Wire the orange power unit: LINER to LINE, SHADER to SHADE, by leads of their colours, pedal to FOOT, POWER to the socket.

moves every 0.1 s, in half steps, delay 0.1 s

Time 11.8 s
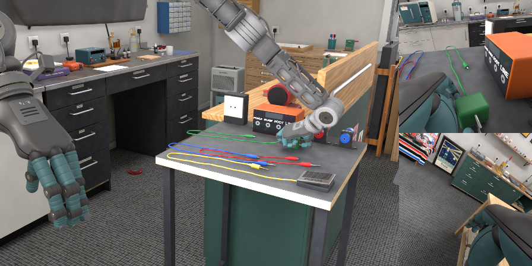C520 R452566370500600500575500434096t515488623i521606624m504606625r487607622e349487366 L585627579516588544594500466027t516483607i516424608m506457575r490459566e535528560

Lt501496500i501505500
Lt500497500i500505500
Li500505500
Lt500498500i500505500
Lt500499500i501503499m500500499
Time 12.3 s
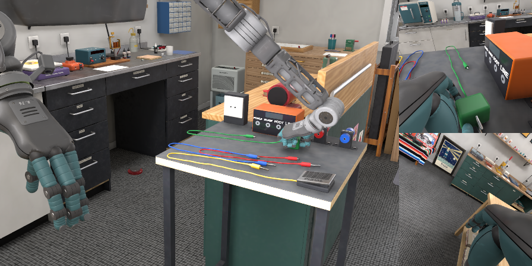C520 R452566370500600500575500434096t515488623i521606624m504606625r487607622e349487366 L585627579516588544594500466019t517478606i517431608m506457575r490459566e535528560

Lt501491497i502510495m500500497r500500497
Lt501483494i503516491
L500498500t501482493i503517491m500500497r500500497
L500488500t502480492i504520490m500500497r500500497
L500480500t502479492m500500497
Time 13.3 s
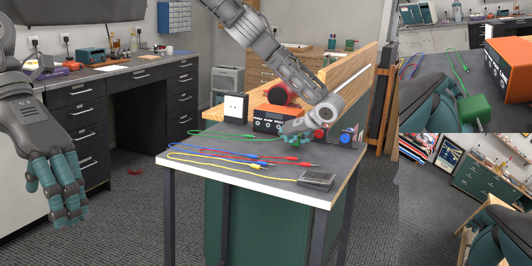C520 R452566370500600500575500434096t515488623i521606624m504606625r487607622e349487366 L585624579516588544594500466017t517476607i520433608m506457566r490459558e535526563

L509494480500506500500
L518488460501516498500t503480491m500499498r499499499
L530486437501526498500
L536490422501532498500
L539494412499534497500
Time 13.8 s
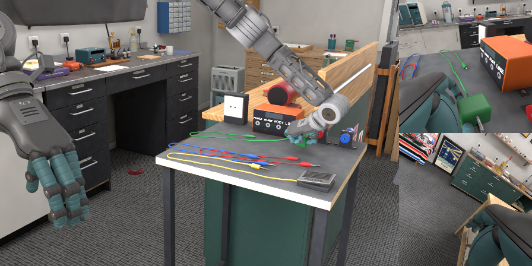C520 R452566370500600500575500434096t515488623i521606624m504606625r487607622e349487366 L590622570522588542589500454017t518476607i520432608m506456563r489457556e536526562

L540498415499534497500
L539500417501536498500
L540502415502534496500
L536508422502528496500
L532516433499520497500
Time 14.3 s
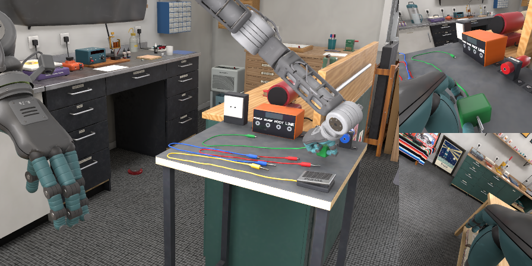C520 R452566370500600500575500434096t515488623i521606624m504606625r487607622e349487366 L601622547536587533570498429017t518476607i520432608m506455563r489457556e539529551

L520522459
L508524482
L502518496
hold
hold
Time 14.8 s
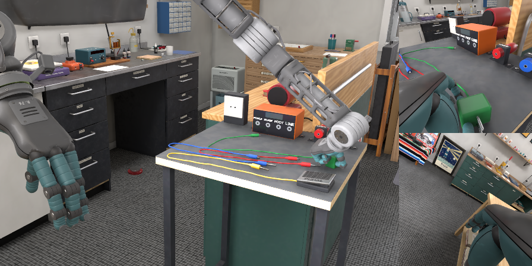C520 R452566370500600500575500434096t515488623i521606624m504606625r487607622e349487366 L604627539539587530566497424017t518476607i520432608m506456563r489457556e540533540

hold
Lt502483493i501518491
Lt501493498i500507498
Lt500501500i501499500
Lt499503500i501497500
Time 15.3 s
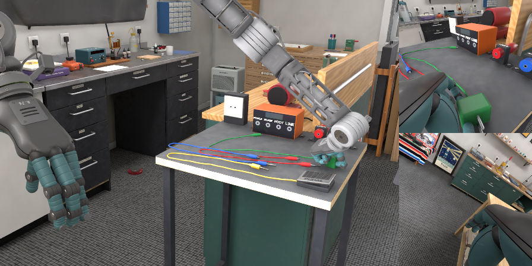C520 R452566370500600500575500434096t515488623i521606624m504606625r487607622e349487366 L604627539539587530565497424017t518476607i519432608m506456563r489457556e540533540

Lt499505500i500495500
Lt498509500i499490499m500501505r500501504
Lt499505500i497493499m500501506r501501505
Lm500500506r501501505
Lt500499500i498500500m500500506r500501505
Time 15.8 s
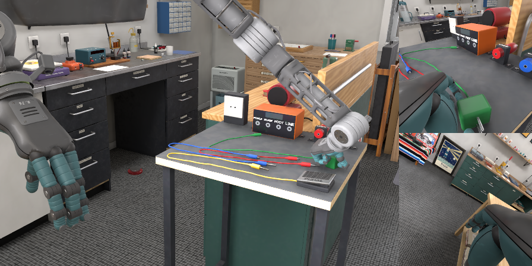C520 R452566370500600500575500434096t515488623i521606624m504606625r487607622e349487366 L604627539539587530566497425030t516485607i518422608m506457567r490458559e540533540

Lm500500505r500501505
hold
hold
L500478500m500500501r500500501
L499452502
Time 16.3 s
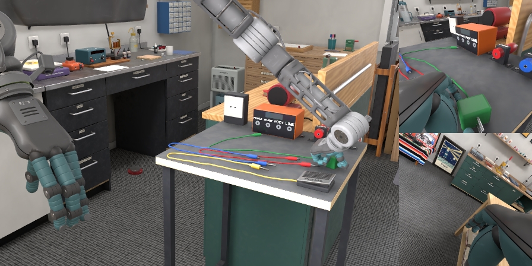C520 R452566370500600500575500434096t515488623i521606624m504606625r487607622e349487366 L604626539539587530565497424029t516484607i517422608m506456574r490460565e540533540

L493430506
L483420508t501494499i500505500
L466416513
L454420519i500505499
L455436517501500503500t500498500i501505500
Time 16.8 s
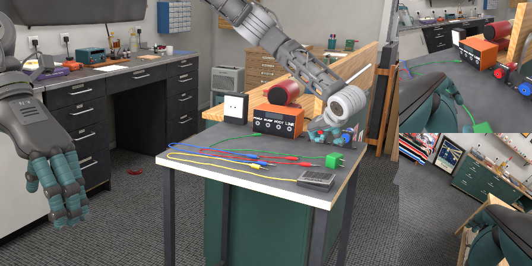C520 R452566370500600500575500434096t515488623i521606624m504606625r487607622e349487366 L599607541539587530565497424022t517479607i517427608m506457574r490460566e541524557

L467454512
L482476505t500499500
Lt500500499i500503499
Lt500493497i501509496m500500498r500500498
L503500499t500498499i500502499m499500500r500501500
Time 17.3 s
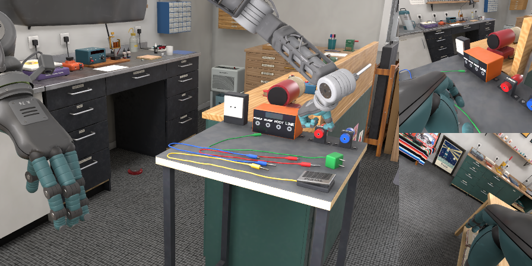C520 R452566370500600500575500434096t515488623i521606624m504606625r487607622e349487366 L594598543538587530565498424017t517477606i517433607m506457574r490460566e540515566

Lt501493498i501505498m500500498r500500498
Lt500502502i499495502m500500501r500500501
hold
L498500499501500498500
L497500501500498496500
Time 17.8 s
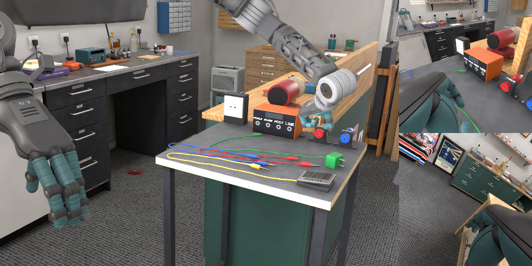C520 R452566370500600500575500434096t515488623i521606624m504606625r487607622e349487366 L594598543538587530565498424015t517474606i517432607m506457574r490460566e540515566

L499502502501494494500
L499502502501492492500
L497500501500490489500
L497500503499488487500
L496502505500486485500
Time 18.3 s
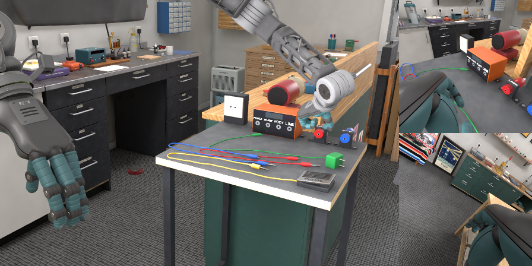C520 R452566370500600500575500434096t515488623i521606624m504606625r487607622e349487366 L593598543543584533570493429016t517475607i517432607m506457574r490460566e540516566

L494502504501486483500
L491502505500482480500
L493502506501480478500
L492502508500478476500
L490502507500476474500
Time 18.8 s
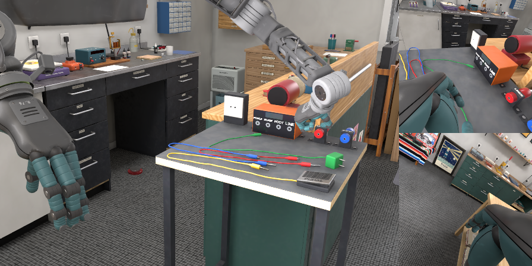C520 R452566370500600500575500434096t515488623i521606624m504606625r487607622e349487366 L592599545551575541578480441016t517475607i517432607m506457574r490460566e539516568

L488502508499472471500
L486504507500470470500
L486502507499470467500
L485502509499468467500
L483502510500466465500
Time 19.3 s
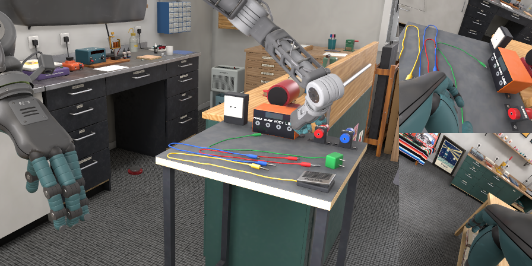C520 R452566370500600500575500434096t515488623i521606624m504606625r487607622e349487366 L589598547557560556582457462016t517475607i517432607m506457574r490460566e537517569

L481504509498464464500
L479504508497462462500e484510511
L478504510498460460500
L474506510498458460500
L474506508497456457500
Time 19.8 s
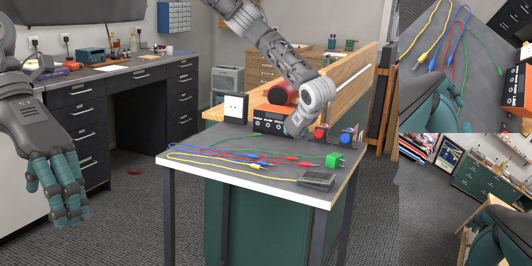C520 R452566370500600500575500434096t515488623i521606624m504606625r487607622e349487366 L583599551552541575571430490016t517475607i517432607m506457574r490460566e534519572

L474506508497454457500
L473506508495454456500
L473508508496452455500
L471510507496450455500
L471510507494450454500
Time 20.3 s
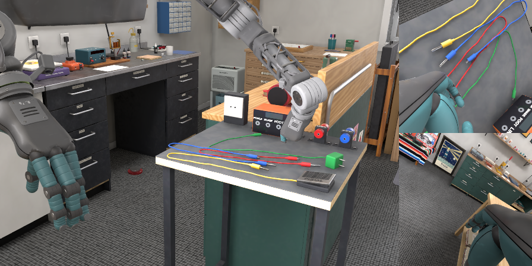C520 R452566370500600500575500434096t515488623i521606624m504606625r487607622e349487366 L575600554530527592536408516016t517475607i517432607m506457574r490460566e530520574

L472510505494450454500
L472512503494448454500e485498513
L473512501492448453500e487498514
L475512502492446453500e485498515
L477514503492446453500e483500514
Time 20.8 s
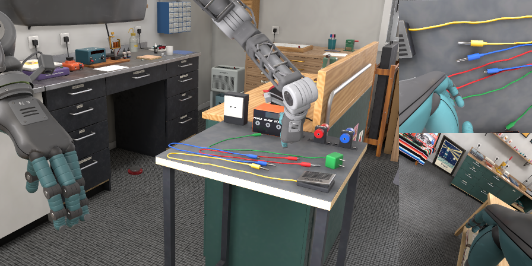C520 R452566370500600500575500434096t515488623i521606624m504606625r487607622e349487366 L567603555500526597489404526016t517475607i517432607m506457574r490460566e526521578

L480514500492446453500e484498512
L481514498492446453500e485498513
L484512497490446452500e485496515
L486512498490446454500e483496514
L490510498490446454500e483496514
